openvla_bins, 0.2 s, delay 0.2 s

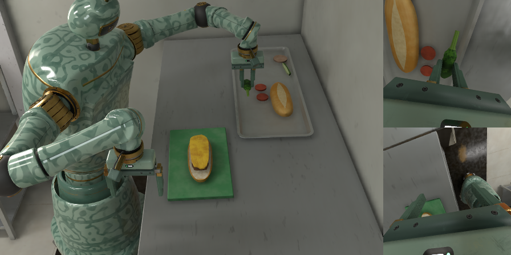R -138 160 1143, 6 79 61, -100 1 8, 110. L 201 -160 1632, 6 79 61, -100 3 7, 24. Base. Camera 1774, -6 -79 -61

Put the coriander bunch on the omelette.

128 128 128 128 128 128 255 109 141 98 126 127 126 54 128 128 128
